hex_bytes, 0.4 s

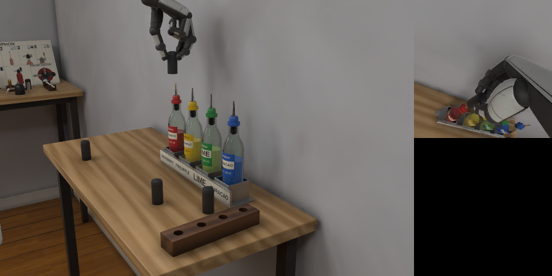R -106 152 1327, 0 100 1, 93 -1 37, 19, tips 21 46 176, 34 86 178, 8 86 177, -14 61 79, -31 60 72. Base. Camera 507, 0 30 95, 100 1 0

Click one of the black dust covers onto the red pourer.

7B48398D5800800800F89800800800800800800800800800800800800800800800800800800
